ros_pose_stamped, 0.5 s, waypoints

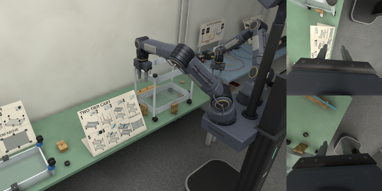R 467 -347 901, -2 3 -100, -86 -51 0, 46. L 484 396 1127, 0 0 -100, -99 -12 0, 46. Base. Camera -480 1123 1791, 67 -51 -55, -61 -80 -1
right_pose: {position: {x: 0.4675, y: -0.3472, z: 0.9013}, orientation: {x: -0.869, y: 0.494, z: 0.014, w: 0.009}}
right_gripper: {position: 0.0455}
left_pose: {position: {x: 0.4839, y: 0.3958, z: 1.1266}, orientation: {x: -0.750, y: 0.662, z: 0.001, w: 0.001}}
left_gripper: {position: 0.0456}
base: {forward: 0.0000, left: 0.0000, turn_left: 0.000}

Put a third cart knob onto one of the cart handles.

right_pose: {position: {x: 0.4531, y: -0.4046, z: 0.8354}, orientation: {x: -0.887, y: 0.462, z: 0.015, w: 0.010}}
left_pose: {position: {x: 0.4838, y: 0.3953, z: 1.1268}, orientation: {x: -0.749, y: 0.662, z: 0.002, w: 0.001}}
base: {forward: 0.0001, left: 0.0000, turn_left: 0.000}
